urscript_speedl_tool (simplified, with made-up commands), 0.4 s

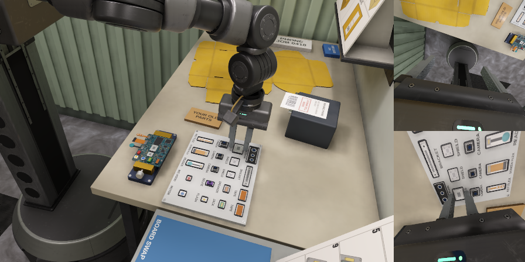R 121 503 545, 0 100 0, -96 0 29, 24. L -88 222 886, 0 100 0, -21 0 -98, 110. Base. Camera 530, 2 65 76, 100 -4 0

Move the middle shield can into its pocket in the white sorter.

right: speedl(in_tool([0.055, 0.124, -0.042, 0.00, 0.00, 0.00]), a=5)
right: rq_move(209)
left: speedl(in_tool([0.000, 0.000, 0.000, 0.00, 0.00, 0.00]), a=5)
left: rq_move(0)
set_base([0.000, 0.000, 0.000])
